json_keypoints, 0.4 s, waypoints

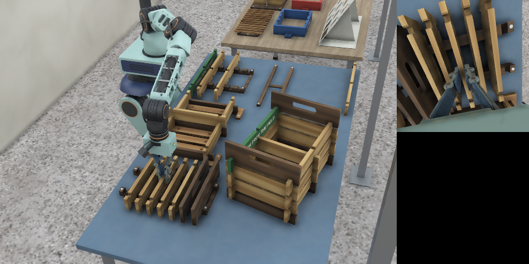R 307 -603 854, -1 -2 -100, -100 -1 1, 11. Base. Camera 898 -1630 1944, -32 73 -61, 93 35 -7
{"arm": {"points": [308.0, -600.8, 974.1, 322.3, -602.9, 853.9, 291.3, -603.2, 854.2]}, "base": [0.0, 0.0, 0.000]}

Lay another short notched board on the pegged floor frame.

{"arm": {"points": [305.0, -586.8, 1045.3, 314.3, -588.3, 925.2, 294.4, -590.8, 925.4]}, "base": [-0.2, -0.2, 0.000]}
